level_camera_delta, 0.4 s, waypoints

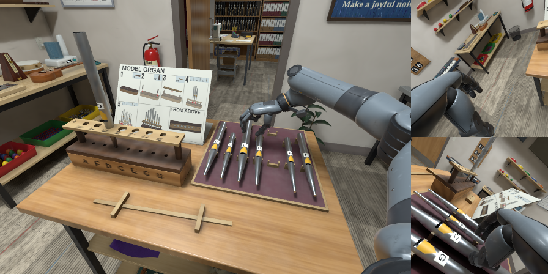R 171 385 641, -25 96 7, -93 -26 24, 35, tips 17 21 123, 26 72 125, 6 72 124, -13 41 66. L -574 187 91, 0 100 1, 69 1 -73, 68, tips 17 -4 124, 27 -89 125, 6 -89 125, -13 -40 66. Base. Head -25 33. Camera 475, 0 54 84, 100 0 0

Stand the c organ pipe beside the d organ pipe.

R484547504499501500499t500500500i500500500m500500500r500500499 L500500500500500500499t500500500i500499500m500500500r500500499 B500500500 E501500
